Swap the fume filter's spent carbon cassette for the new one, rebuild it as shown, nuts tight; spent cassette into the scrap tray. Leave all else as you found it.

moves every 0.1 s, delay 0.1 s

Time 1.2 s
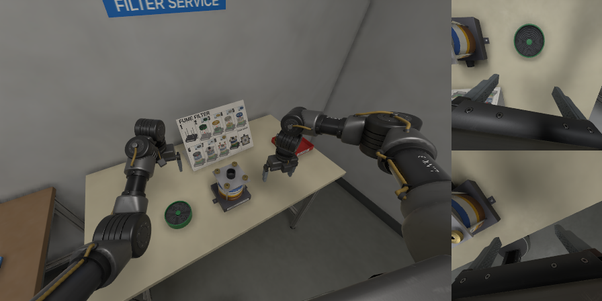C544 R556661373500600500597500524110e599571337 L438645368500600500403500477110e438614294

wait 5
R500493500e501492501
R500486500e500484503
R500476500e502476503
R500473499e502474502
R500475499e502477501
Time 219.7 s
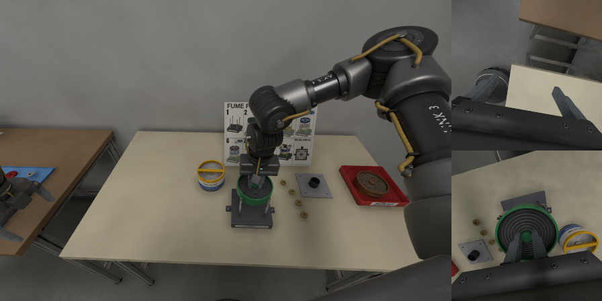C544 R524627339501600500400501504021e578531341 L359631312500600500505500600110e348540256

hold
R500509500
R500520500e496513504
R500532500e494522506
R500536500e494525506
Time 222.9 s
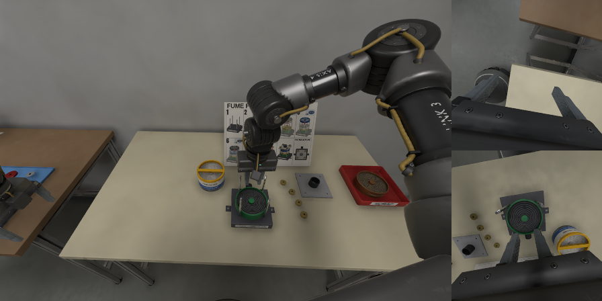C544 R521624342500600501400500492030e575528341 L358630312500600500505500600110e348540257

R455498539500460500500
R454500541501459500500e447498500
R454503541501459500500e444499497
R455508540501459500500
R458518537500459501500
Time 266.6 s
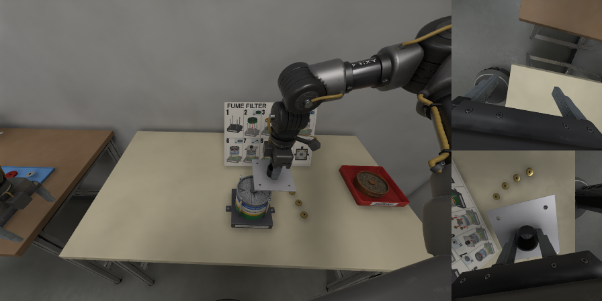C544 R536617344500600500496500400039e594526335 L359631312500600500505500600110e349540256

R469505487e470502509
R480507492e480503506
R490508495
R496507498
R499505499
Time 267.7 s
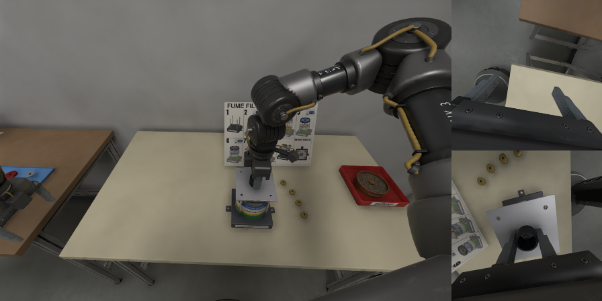C544 R524621339500600500496500400039e580528340 L359630312500600500505500600110e349540256

R500504500
R500509501
R500512501
R500511500
R500507499
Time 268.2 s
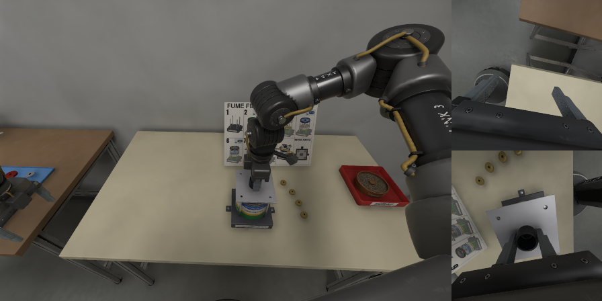C544 R524625340500600500496500400039e579530341 L359631312500600500505500600110e348540256

hold
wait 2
R500499500
R500500500
R500503500
R500506500
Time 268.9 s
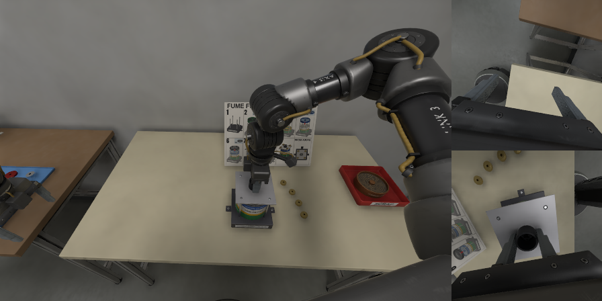C544 R524627340500600500496500400039e579532341 L359630312500600500505500600110e348540256

R500508500
R500507500500499500500
R500505500500496500500
R500503499500493501500
R500503500500497501500
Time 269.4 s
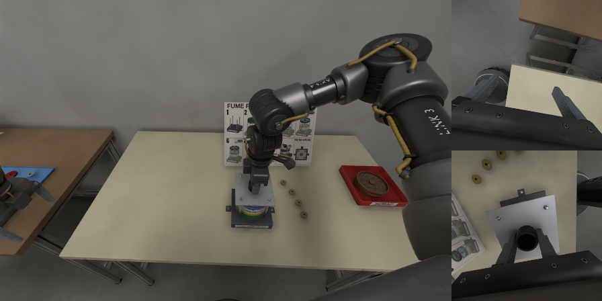C544 R524629340500600500497500400039e578534342 L359630312500600500505500600110e348540257

R500503500500503500500
R500503500500508500500
R501502500500509500500
R500502500500504500500
R500502500500498500500
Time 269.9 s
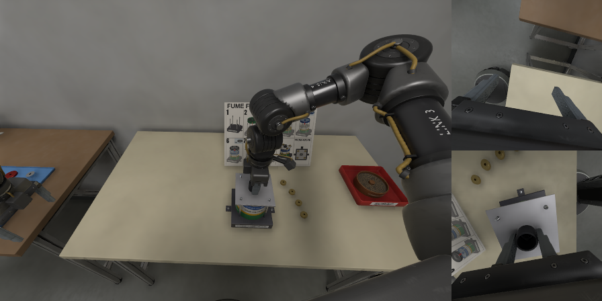C544 R524629340500600500494500400040e579534342 L359631312500600500505500600110e349540257

hold
R501502500500497500517
hold
hold
hold
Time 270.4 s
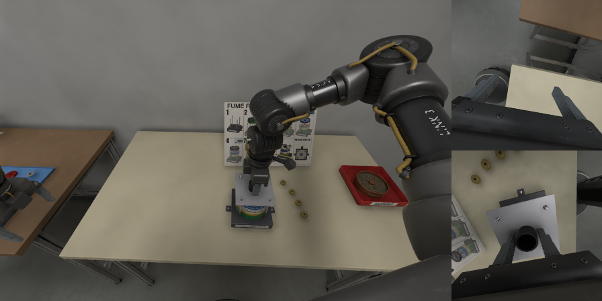C544 R524630340500600500496500400054e579534342 L359630312500600500505500600110e349540257

hold
hold
hold
R500492500
R500485500
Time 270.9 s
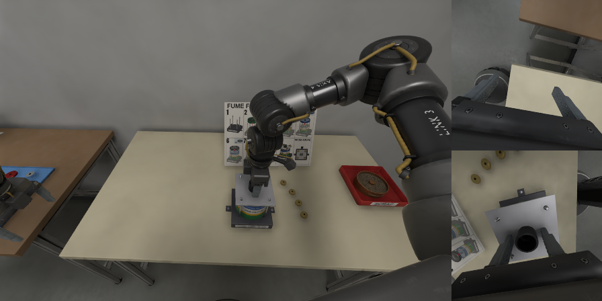C544 R524630340500600500497500400056e579534342 L359630312500600500505500600110e349540257

R500477500e501479494
R502475500500500500482e503478493
R511475504e514483492
R523480509500501500500e525488490
R539489515500502500500
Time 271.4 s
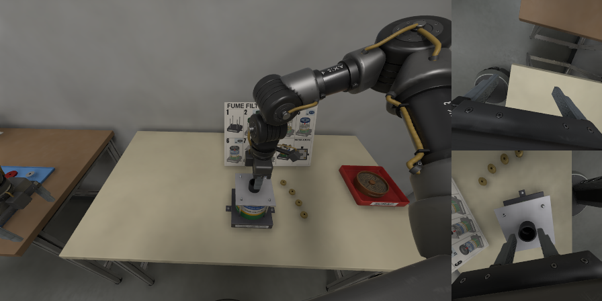C544 R525620340500600500497500400038e582527340 L359630312500600500505500600110e349540257

R551496519
R558499522499502500500
R559502523
R556511522500502499500
R551522520501502499500
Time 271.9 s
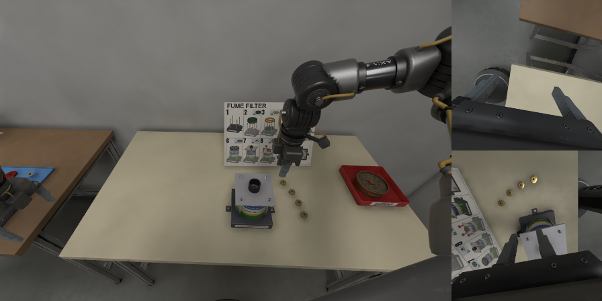C544 R548617349499600500494500400038e603527332 L358630312500600500505500600110e348540257

R542537516e523523492
R532549512500502500500e515527497
R522557509500502500500e506531503
R515560506
R508556503501502500500e500539505
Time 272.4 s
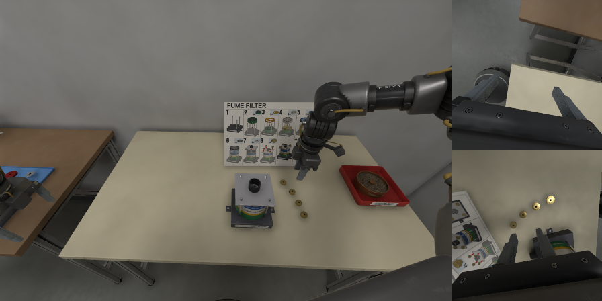C544 R567635357500600499491499400038e614539328 L358630312500600500505500600110e348540257

R504549502e498539504
R501537501e498527503
R500527500501501500500e496518503
R499517499
R499510500
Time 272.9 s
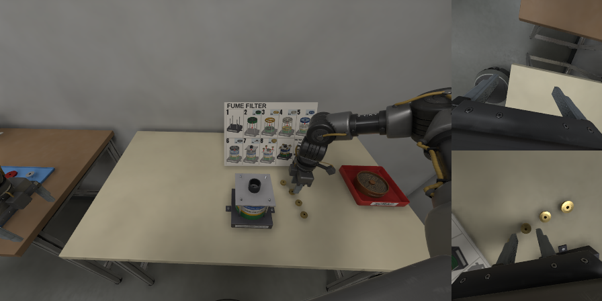C544 R570657358500600500489500401038e613554330 L358630312500600500505500600110e348540256

R500507500
R500505500
hold
hold
hold
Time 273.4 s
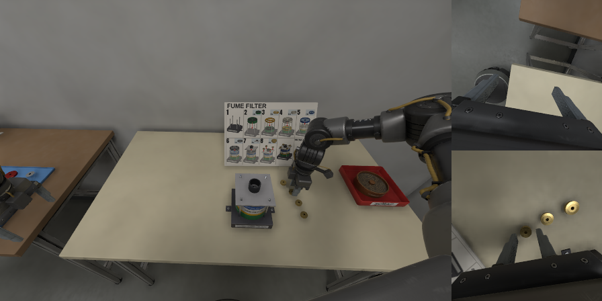C544 R570661358500600500488500401038e612556331 L358630312500600500505500600110e348540257

R499506501
R499512501
R500517501
R501515501
R501510500
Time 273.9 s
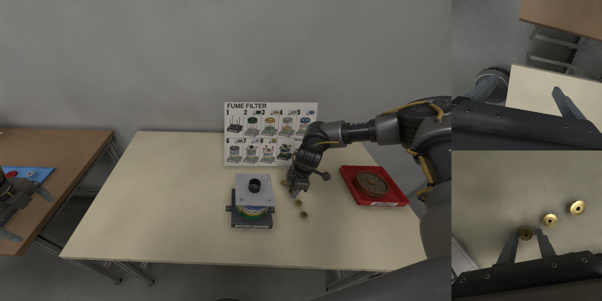C544 R570666358500600500488500401038e611559332 L359630312500600500505500600110e348540257

hold
hold
R500500500500500500477
R500500500
hold
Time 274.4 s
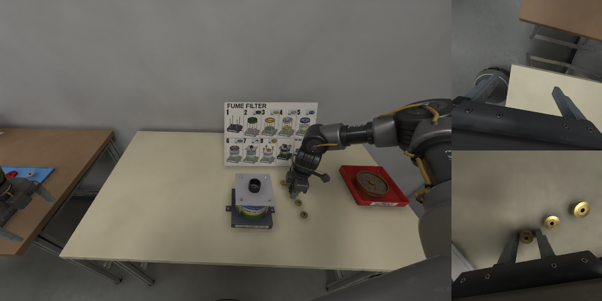C544 R570667358500600500488500401029e611560332 L359630312500600500505500600110e348540257

hold
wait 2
R500490500
R500479500500498500500
R499462500500490500500
R498451500500482500500
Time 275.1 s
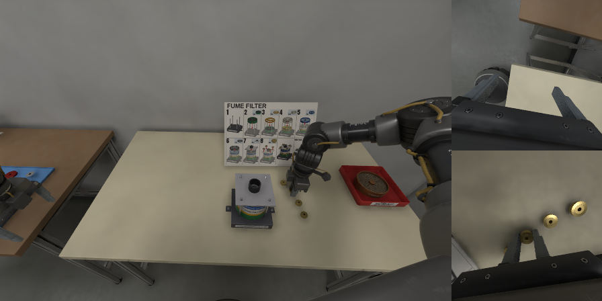C544 R570664358500600500489500401025e612558331 L359630312500600500505500600110e348540256

R495442500500476500500e503462496
R493440499499473500500
R489439498499472500500
R484441498499472500500
R475445497500472499500
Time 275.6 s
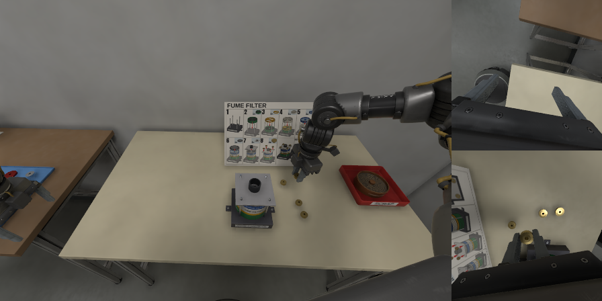C544 R567637358499600500527500404025e614541329 L359630312500600500505500600110e348540257

R466452496500472499500
R454466494500472499500e465472513
R445479494499472500500e457479517
R440491493499472500500e451486519
R439497493499472500500
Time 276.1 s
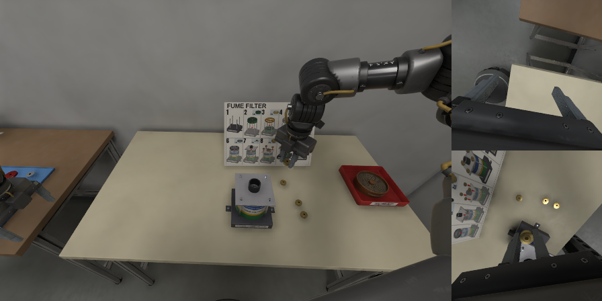C544 R550617356500600500568500426025e602527333 L358630312500600500505500600110e348540257

R438500492500472501500
R441501492500473501500
R447505493500476501500
R457510494500479500500
R472515497500484500500
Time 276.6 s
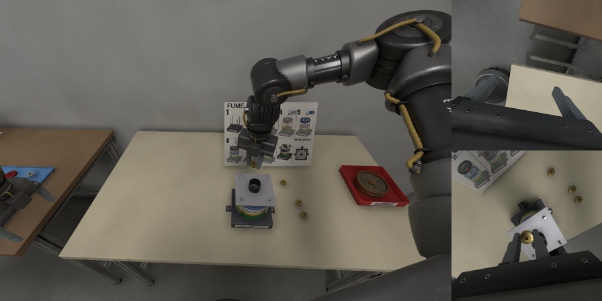C544 R521617352500600500593500464025e576525340 L359630312500600500505500600110e349540257

R485515499501489501500
R495514500500494501500
R500509499500497501500
R501506499
R500504500
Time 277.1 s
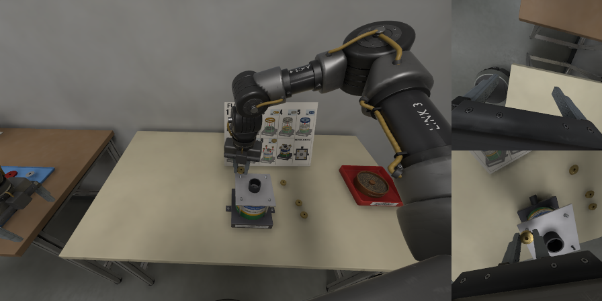C544 R513624351500600500598500481025e568529342 L358630312500600500505500600110e348540256

hold
hold
hold
hold
R502504499500499500500
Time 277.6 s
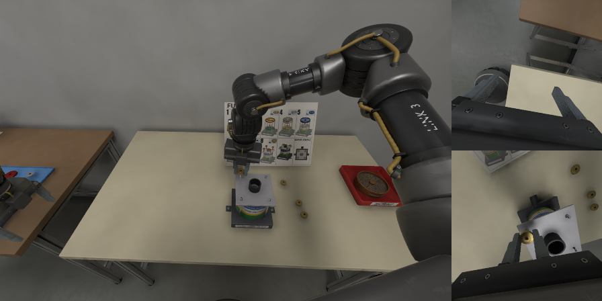C544 R513625351500600500598500482025e568530343 L359630312500600500505500600110e349540256

R502509499500498499500
R501512499
R500511499500499500500
R500508499
hold
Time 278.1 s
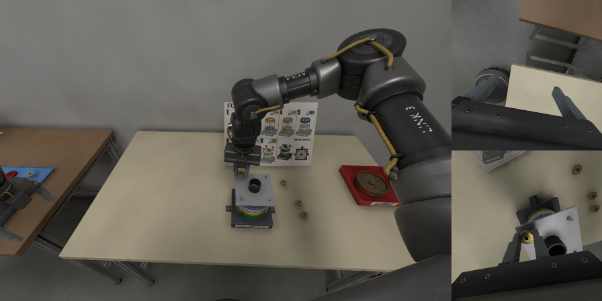C544 R513628351500600500599500483025e567533343 L359630312500600500505500600110e349540256

R501501499
hold
hold
R501501499500524500500e500501500
R501501499500549500500
R501501499500564500500
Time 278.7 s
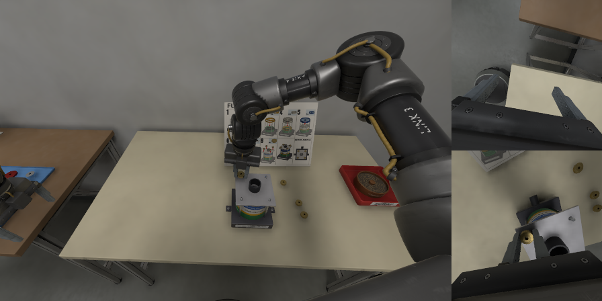C544 R513629351500600500597500475025e568533343 L359630312500600500505500600110e349540257

R501501499500565500500
R501501499500566500500e501505501
R501501499500566500500e499498500
R501501499500566500500
R501501499500567500500
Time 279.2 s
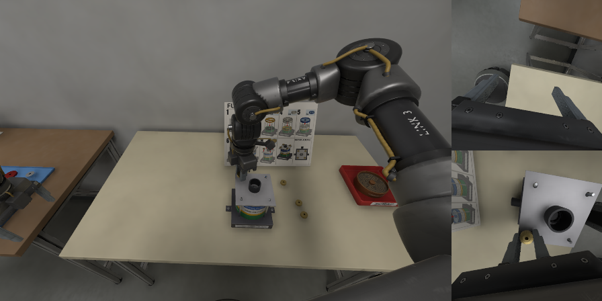C544 R513629351500600500524500403025e568536344 L359630312500600500505500600110e349540256

R501501499500567500500e499501500
R501501499500567500500e497496499
R501501499500566500500
R501501498500565500500e500500500
R501501498500565500500e499499500
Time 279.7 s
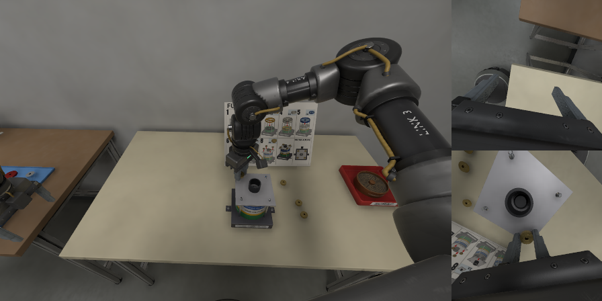C544 R513629352500600500424500435025e569536344 L359630312500600500505500600110e349540257

R501501498500566500500
R501501498499567500500e500501500
R501501498499567500500e500500500
R501501498500566500500
R501501498500565500500e500500500
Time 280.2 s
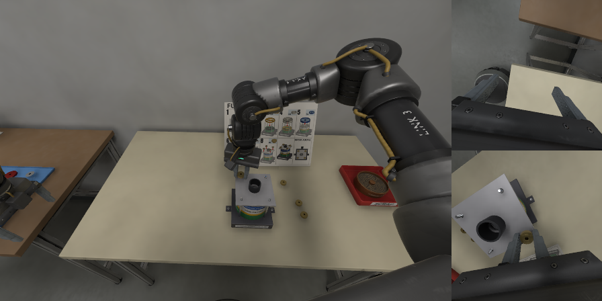C544 R513629351500600500408500539025e568536344 L359631312500600500505500600110e349540256

R501501498500566500500e500498500
R501501498500567500500
R501501499500566500500e502505501
R501501499500566501500e500498499
R501501499500566500500
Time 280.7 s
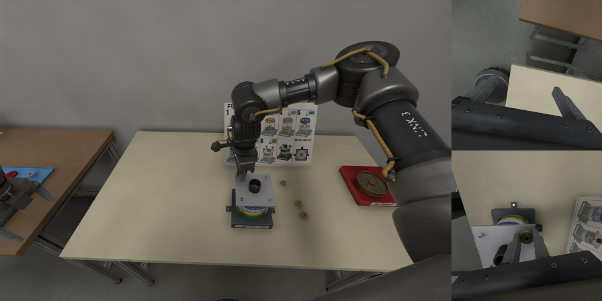C544 R513630351500600500493500600025e569537344 L359631312500600500505500600110e349540256

R501501499500566500500e503505501
R501501499500566500500e502506501
R501501499500562500500e500498500
R501501499500542500500
R501501499500519500500
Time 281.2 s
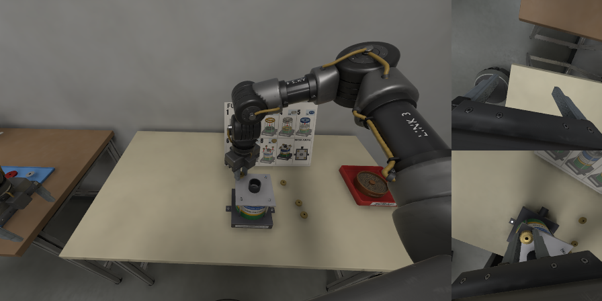C544 R513629351500600500585500553025e569537344 L359630312500600500505500600110e348540256

hold
hold
hold
R501501499500500500510
R501501499500500500508
hold
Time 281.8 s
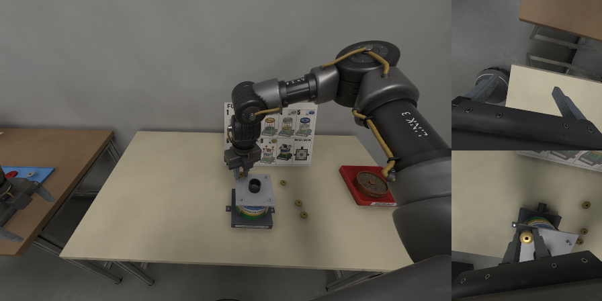C544 R513630351500600500592500538025e569537344 L359631312500600500505500600110e349540257

hold
hold
hold
R500499500500487500500e499495499
R500499500500463500500
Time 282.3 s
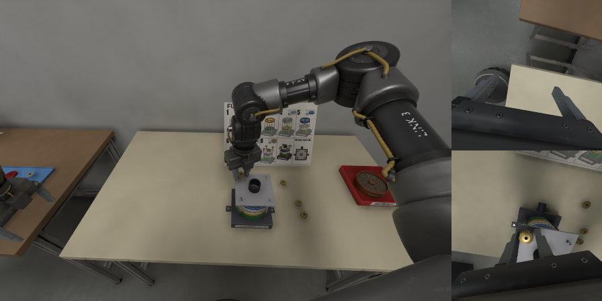C544 R513630351500600500592500539033e569537344 L359631312500600500505500600110e348540257

R500499500500444500500e496489498
R500500500500436500500
R500500500500435500500
R500500500500435500500e497491498
R500499501500435500500
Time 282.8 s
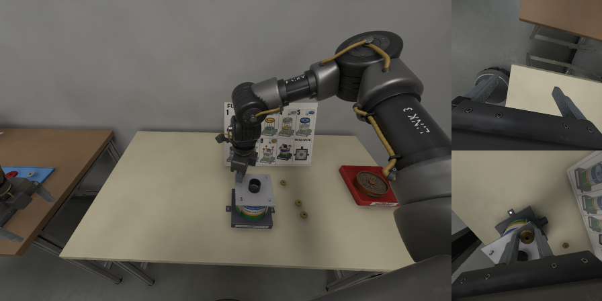C544 R513630351500600500522500598033e567533343 L359631312500600500505500600110e348540257

R500500500500435500500e494487497
R500500500500435500500
R500499500500435500500
R500499500500435500500e495490497
R500499500500435500500
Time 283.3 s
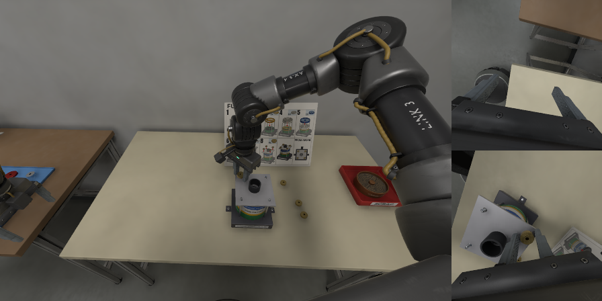C544 R513630351500600500423500564033e565528342 L359631312500600500505500600110e349540257

R501500499500435500500e499497499
R501500500500436500500
R501500500500436500500
R500500500500435500500e500500500
R499500500500434500500
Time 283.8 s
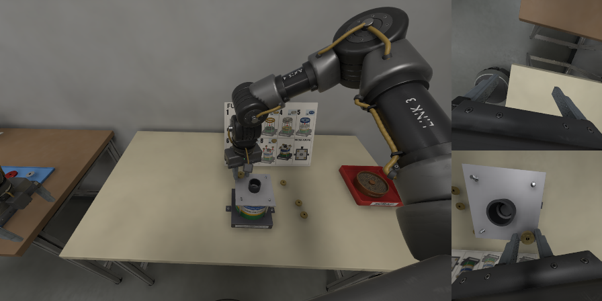C544 R513629351500600500408500461033e563525341 L358630312500600500505500600110e348540256

R500500500500435500500e502504501
R500499500500435500500
R500500499500435500500
R501500500500435500500e500500500
R500500500500435500500
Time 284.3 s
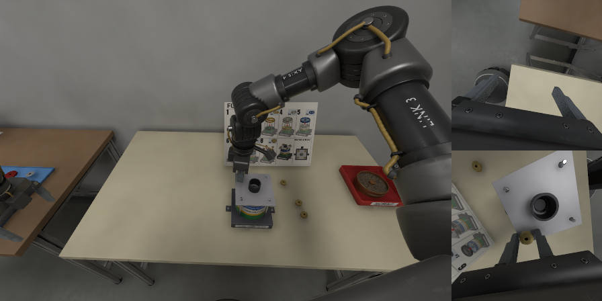C544 R513629351500600500493500400033e563525341 L358630312500600500505500600110e348540256

R500500500499435500500e503502501
R500500500500434500500e502503501
R500500500500435500500
R501500500500435500500
R500499500500447500480
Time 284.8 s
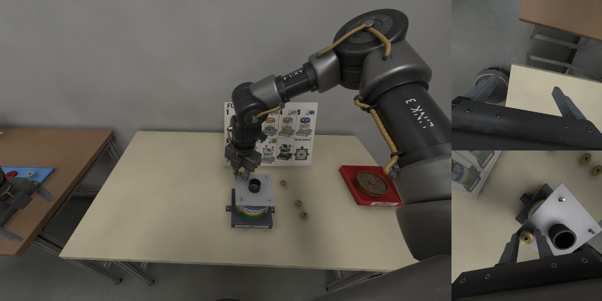C544 R513629351500600500585500448033e564526341 L358630312500600500505500600110e348540256

R500499499500471500500
hold
R501500500
R501500500500513500500
R501500500500537500500
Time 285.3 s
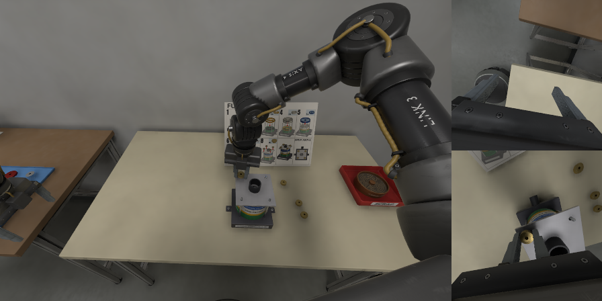C544 R513629351500600500598500481024e563524341 L359630312500600500505500600110e349540256

R501500500499556500500
R501500500499564500500e505509503
R501500500500565500500
R501500500500565500500
R501500500500566500500
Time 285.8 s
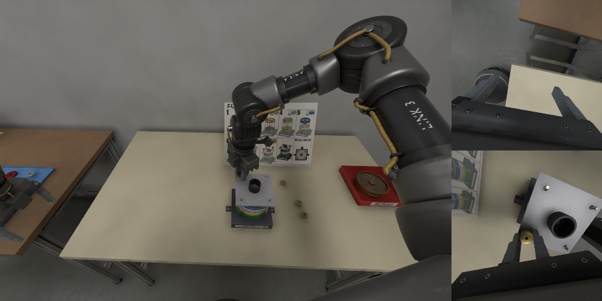C544 R513630351500600500542500409024e565528342 L359631312500600500505500600110e349540257

R501500499500565500500
R501500499500566500500e504509502
R501500499500565500500
R501500499500566500500
R501500499500566500500
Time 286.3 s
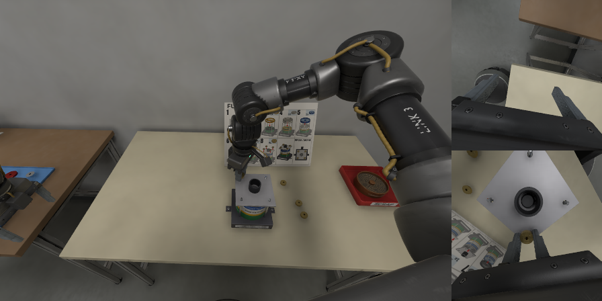C544 R513630351500600500438500421024e567533343 L359631312500600500505500600110e349540256

R501500499500565500500e501507501
R501500499499565500500
R501500499499565500500e500500500
R501500499500565500500e500499500
R501500499500565500500
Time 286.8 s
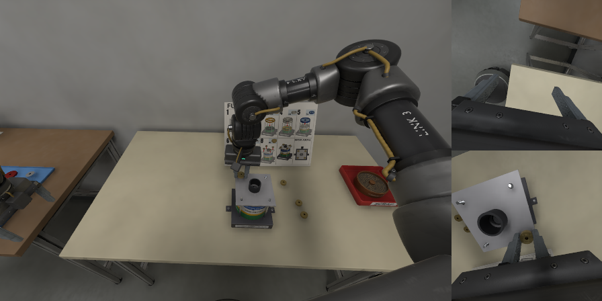C544 R513630351500600500402500520024e569537344 L359631312500600500505500600110e349540256

R501500499500565500500e500500500
R501500499500566500500e498496499
R501500499500566500500
R500500499500566500500e500500500
R500500499500565500500e500499500
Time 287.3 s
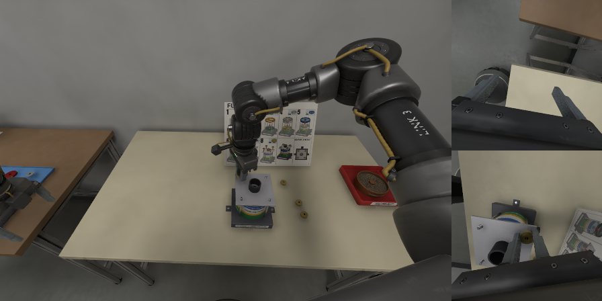C544 R513629351500600500473500596024e568536344 L359630312500600500505500600110e349540256

R500500499500565500500
R500500499500565500500e502505501
R500500499500565500500e501498500
R501500499500566500500e501498500
R501500500500552500500
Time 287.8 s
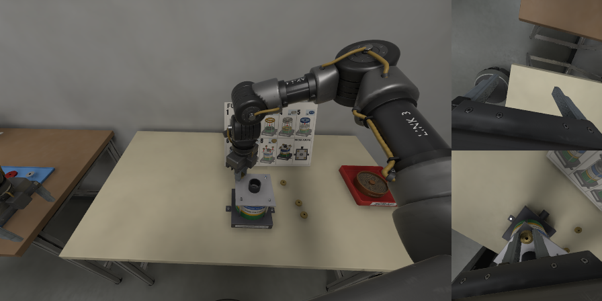C544 R513630351500600500573500568024e568537344 L359631312500600500505500600110e348540256

R501500500500529500500
hold
hold
hold
R501500500500500500510
R501500500500500500509
